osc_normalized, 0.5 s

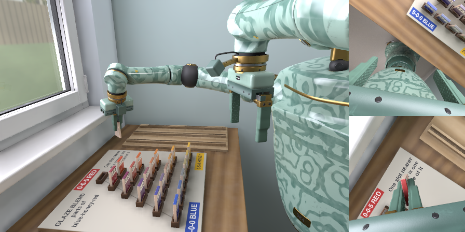R 591 -494 145, 10 -24 -97, -94 -35 0, 7. L 328 -14 275, 0 0 -100, -7 -100 0, 110. Base. Camera 611 428 466, -25 -92 -31, -96 28 -4

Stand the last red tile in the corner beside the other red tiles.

[0.261, 0.530, -0.013, -0.002, 0.009, -0.540, 0.99, 0.000, 0.000, 0.000, 0.000, 0.000, 0.000, -1.00, 0.000, 0.000, 0.000]
